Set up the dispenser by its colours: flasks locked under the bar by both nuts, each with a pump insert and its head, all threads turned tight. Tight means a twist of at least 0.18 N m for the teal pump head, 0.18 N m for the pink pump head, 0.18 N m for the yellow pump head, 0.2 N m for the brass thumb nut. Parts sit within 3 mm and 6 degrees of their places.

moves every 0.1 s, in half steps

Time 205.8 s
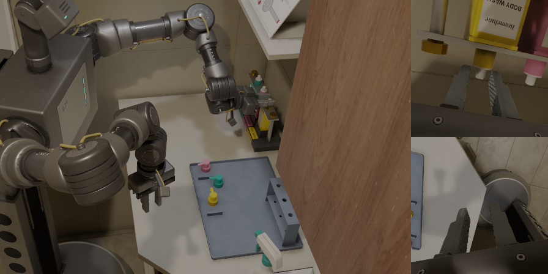C542 R489768474500600500421500439028e466679419 L584787620591521536463500593027e515723636

L489454487482496503500e489500529
L482474475465492504500e505456477
L475490468453488504500e511430451
L470496461445482506507e508426449
L463510454435474510500e502432454
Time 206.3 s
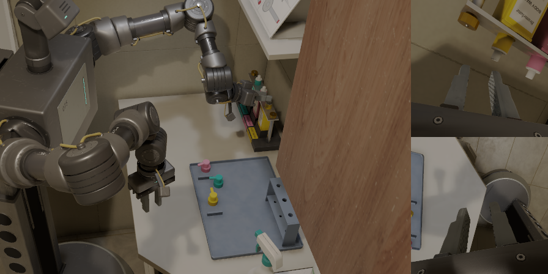C542 R489768474500600500421500439028e466679420 L579781613587536534455529584027e515712632

L459518449429468513511e499438460
L456524450426462513500e496456472
L453528446428458515505e497478489
L454532444432454515500e499484486
L454532444436450517504e500486484
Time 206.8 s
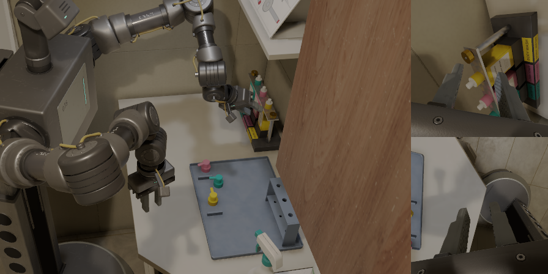C542 R489767474500600500421500439028e466679420 L569786600571564529430561538043e514702625

L454534444437446518500e502498489
L453534446442444518504
L453538446447440522500
L453538446451436522503
L453540443455434524500
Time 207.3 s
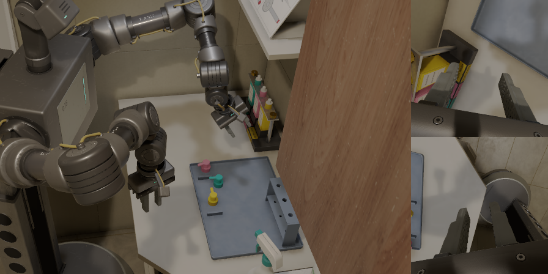C542 R489767474500600500421500439028e466679419 L555797584543589518421546459054e516705623

L453544443459432524500
L452546445464430528500e511538486
L451550446469430528500e510540483
L452556445472430530500
L458558453479438527500
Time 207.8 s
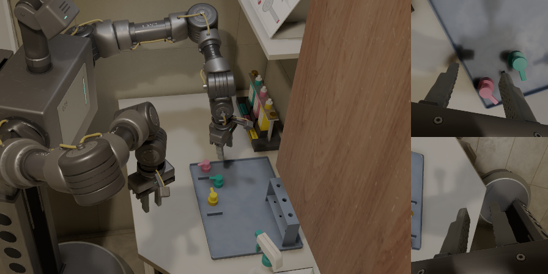C542 R489768474500600500421500439028e466679419 L543808571514599507454513412054e519716619

L470556465487456520500
L484544481494476513500
L493522493497490505500
hold
hold
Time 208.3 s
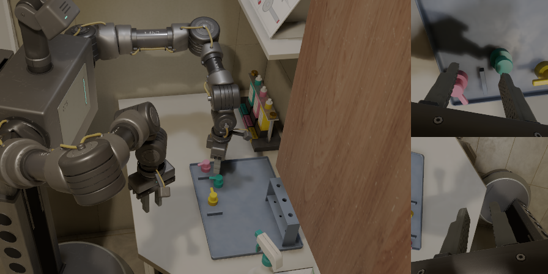C542 R489768474500600500421500439028e466679419 L538819564500600500481500402054e520725617

L500500500500500500500
L500500500
B500500496
B500500486
B500500475
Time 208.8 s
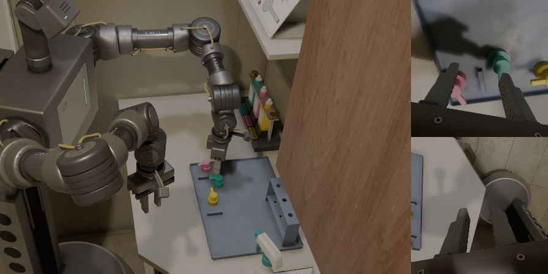C542 R488767473500600500420500440028e464679418 L538819562500600500479500402054e521725615

L499498497 B500500474
B500500485
hold
hold
hold
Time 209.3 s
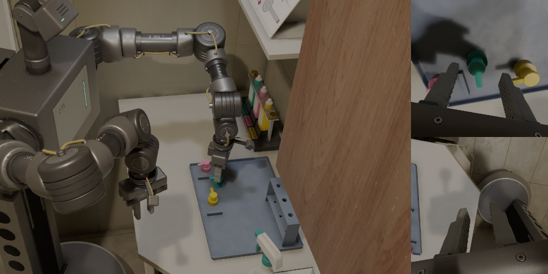C542 R484768468500600500417500444028e458679415 L539818555500600500474500403054e525725609

hold
hold
hold
hold
hold
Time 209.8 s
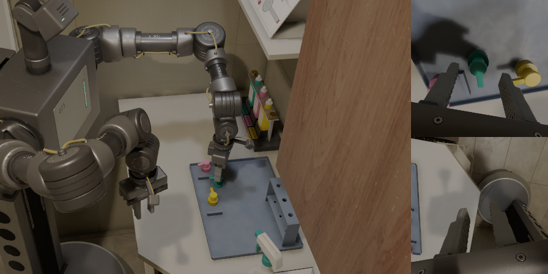C542 R484768468500600500417500444028e458679415 L539818555500600500474500403054e524725609

L501524503500498500500
L499546502500496500500
L500552500500496500500
L501544498
L500534500
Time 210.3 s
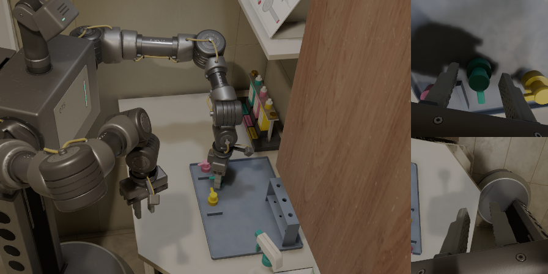C542 R484768468500600500417500444028e458679415 L539827555500600500477500403054e525732608

L499524502
L499514502
hold
hold
L500498500500500500460
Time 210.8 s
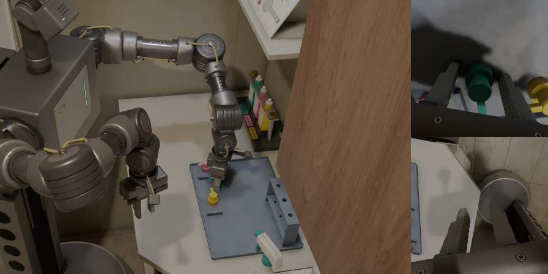C542 R484768468500600500417500444028e458679415 L539832556500600500477500403054e524735607

L500498500500500500460
L500498500500500500460
L500500500500500500460
L500500500500500500490
L498500499500500500490
L498500499500500500490
L500500500
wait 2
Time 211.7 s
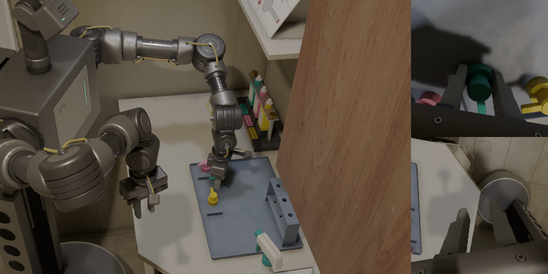C542 R484768468500600500417500444028e458679415 L539832555500600500477500403032e524735607

L505476515
L512452533500498500500
L524438561498494499500e493450561
L531438587500490500500e488448577
L536438602500490500500e480456582
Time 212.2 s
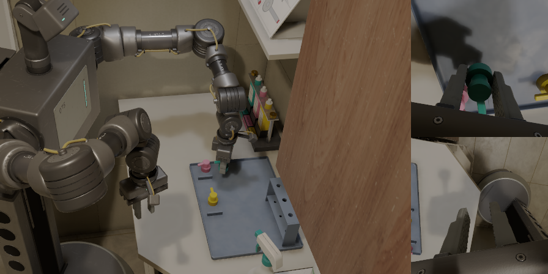C542 R484768468500600500417500444028e458679415 L543822565501600499480500402032e523726619

L539440606500490500500e476460581
L538440603500490500500e473460575
L538442603502490501500e473460563
L539444606502490501500e472454553
L539446606502490501500e472454546
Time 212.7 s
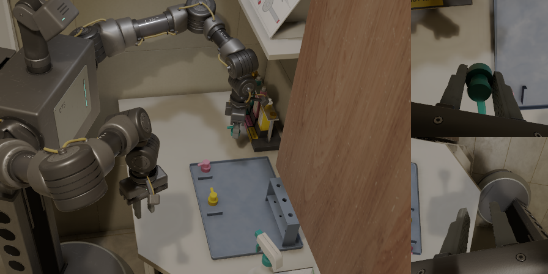C542 R484767468500600500417500444028e458679415 L554805595500600500490500401032e516715638

L540444607500490500500e472462542
L540446607500490500500
L539448608503490499500
L539452608503490499500
L540456607500490500500
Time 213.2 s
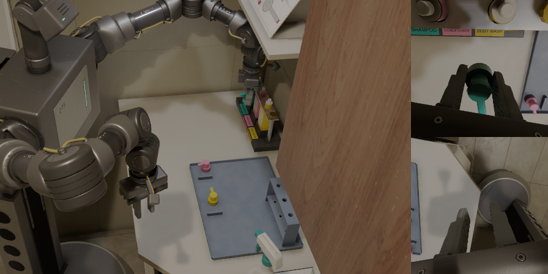C542 R484767468500600500417500444028e458679415 L565790624500600500499500400032e510707647

L541460609500490500500
L543468610503490499500e516492470
L540478607503490499500e529500449
L532494583503492499500e530514448
L523508554503494499500e525526459
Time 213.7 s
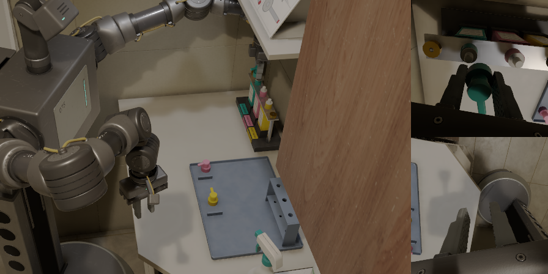C542 R484767468500600500417500444028e458679415 L574783650500600499507499400032e514707639

L514510527
hold
hold
hold
hold
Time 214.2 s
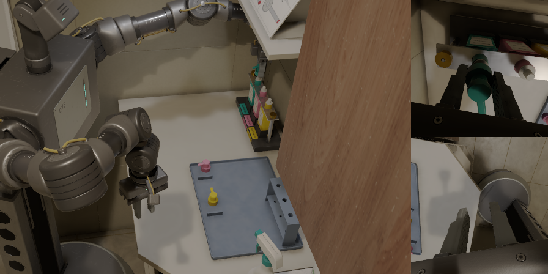C542 R484767468500600500417500444028e458679415 L576785655500600500509500400032e516710635

L501518498
L503532499
L502524501
hold
hold
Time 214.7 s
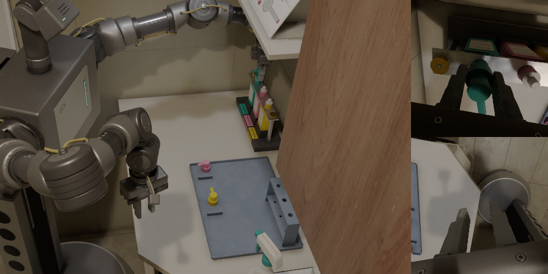C542 R485768468500600500417500444028e458679415 L577789655499600500509500400032e517713636

hold
hold
L499504497
L499510497
L498514499
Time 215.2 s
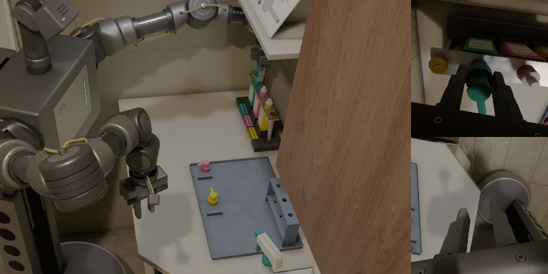C542 R484768468500600500417500444028e458679415 L576790655500600500509500400032e516713636

L498514499
L500510500
hold
hold
hold
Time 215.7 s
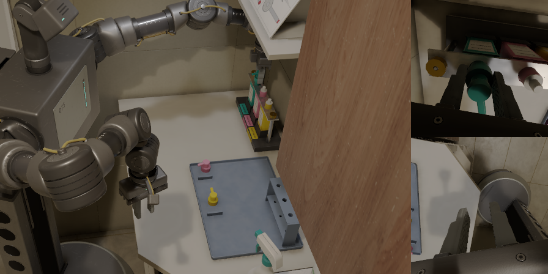C542 R484767468500600500417500444028e458679415 L576792655500600500509500400032e516714637

L500502500500544500500
L500502500500588500500
L497502501500606500500e495492509
L497502501500606500500e498504508
L500502500500606500500
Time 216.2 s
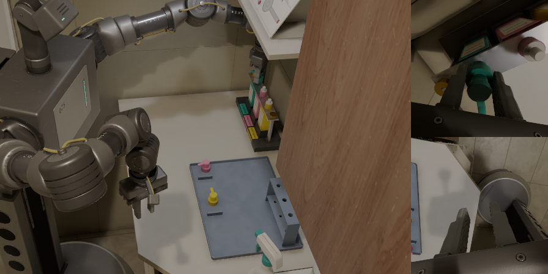C542 R484768468500600500417500444028e458679415 L576792654500600500443500418032e515712639

L500502500500606500500e500502500
L500502500500606500500
L500502500500608500500e500500500
L500502500500608500500e501500498
L499502502500606500500e501504498
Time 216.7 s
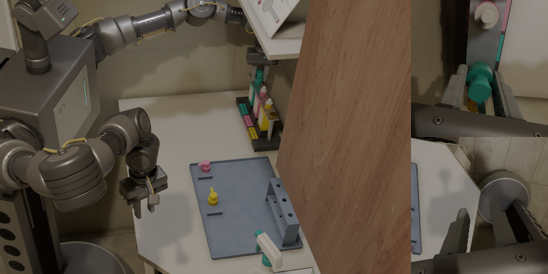C542 R484767468500600500417500444028e458679415 L576792654500600500400500493032e515712639

L499502502500606500500e500502500
L499502502500600500540e500502500
L500502500500564500540
L500502500500522500540
L500500500500504500534
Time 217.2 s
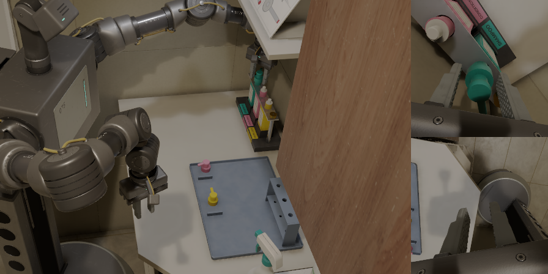C542 R484768468500600500417500444028e458679415 L576792654500600500423500564047e515712639

hold
L500498500
L500498500500492500500
L500492500500452500500
L502486501500408500500
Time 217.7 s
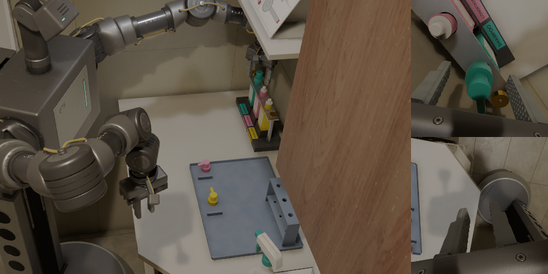C542 R484767468500600500417500444028e458679415 L576792655500600500420500560073e515713638

L500490500500388500500
L498496499500386500500e504510493
L498500499500386500500e498496499
L499500502500384500500e499498502
L499500502500386500500e500500500
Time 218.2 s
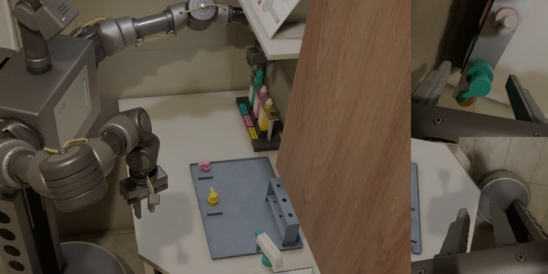C542 R484767468500600500417500444028e458679415 L576790655500600500412500453073e517715637

L500500500500384500500e501502498
L501498498500386500500e500498500
L498500499500384500500e500502500
L498500499500384500500e500500500
L499500502500384500500e500498500
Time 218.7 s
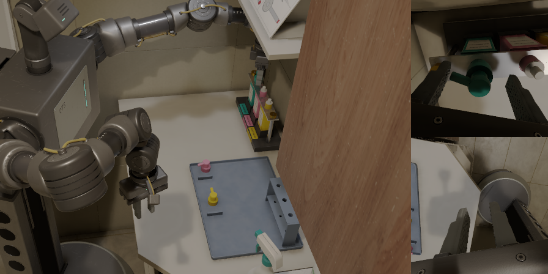C542 R484767468500600500417500444028e458679415 L576790655500600500499500400073e517715636

L500502500498386499500e499502502
L500506500498384499500e499506497
L500508500500384500500
L500510500500392500460e509524485
L498508499500432500460e506518490
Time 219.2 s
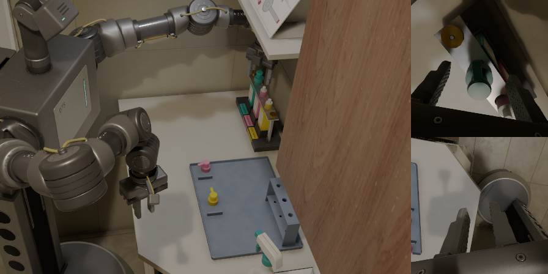C542 R484767468500600500417500444028e458679415 L576792655500600500586500449072e518718635

L500502500500474500460e503506495
L500498500500496500460
L500498500500502500460
L499500497500502500490
L498500499500500500490
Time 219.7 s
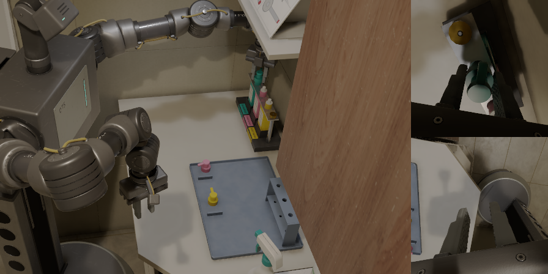C542 R484767468500600500417500444028e458679415 L576792655500600500591500458033e518719634

L498500499500500500490
hold
hold
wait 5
L498500499
hold
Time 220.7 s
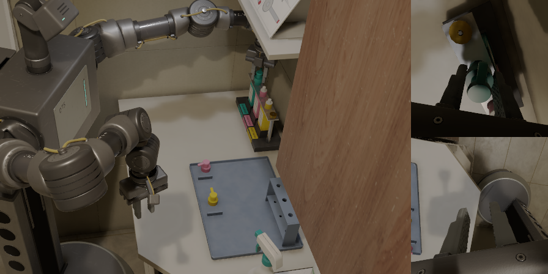C542 R484768468500600500417500444028e458679415 L576792655500600500591500459033e518719635

hold
L498500499500548500500
L498500499500596500500
L498500499499614502500e491476515
L498500499499614502500
